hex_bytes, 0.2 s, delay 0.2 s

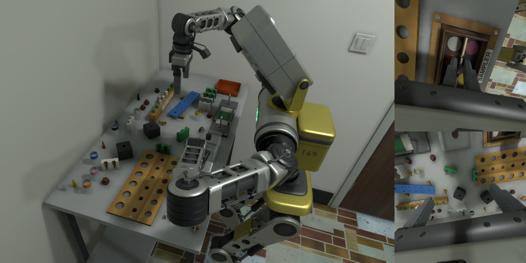R -23 520 897, 0 100 0, -22 0 -98, 110. L 45 794 669, 6 98 20, 96 0 -29, 14. Base. Camera 833, 4 64 77, 100 -6 0

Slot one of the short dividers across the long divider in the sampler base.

80080080080080080000078F7B66A87E4794886E01800800800
